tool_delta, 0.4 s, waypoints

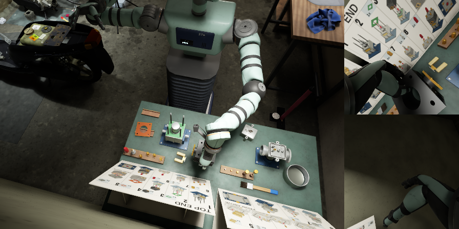R -304 500 618, 26 24 -93, -85 -40 -34, 81, tips 13 -10 103, 18 89 104, 3 90 105. L 124 844 234, 10 95 29, 29 -30 91, 17, tips 13 -25 104, 18 -55 105, 3 -55 105. Base. Camera 969, -1 89 46, 100 1 0

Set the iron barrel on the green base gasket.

R500500500 L538559424497484551485t503472487i499520492m501510496 B500500500
